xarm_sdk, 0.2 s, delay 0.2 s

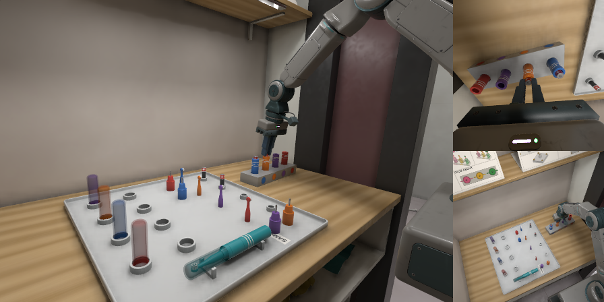R 654 -58 104, 21 -1 -98, 9 100 0, 12. Base. Camera 102 627 284, 73 -65 -21, -66 -75 3
arm.set_servo_cartesian([653.8, -58.1, 104.1, 179.8, 12.0, 174.9])
arm.set_gripper_position(95)
base.move(0.0, 0.0, 0.0)

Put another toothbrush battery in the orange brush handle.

arm.set_servo_cartesian([653.9, -57.9, 102.9, 179.8, 12.0, 174.9])
arm.set_gripper_position(227)
